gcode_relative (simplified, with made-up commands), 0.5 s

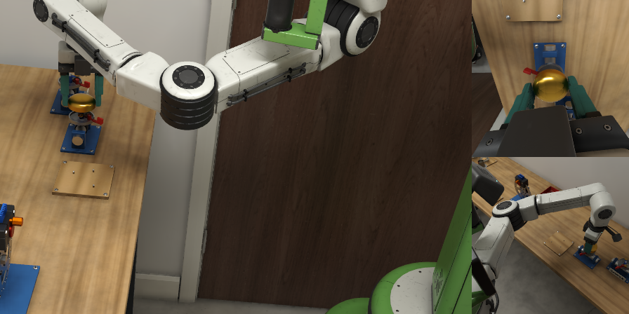R 835 80 104, 0 0 -100, 93 36 0, 57. Camera 339 1433 936, 9 -83 -55, -97 -19 12

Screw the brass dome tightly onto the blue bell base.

G91 G1 X-0.5 Y0.3 Z-9.2 A0.0 B0.0 C0.0 S48.7
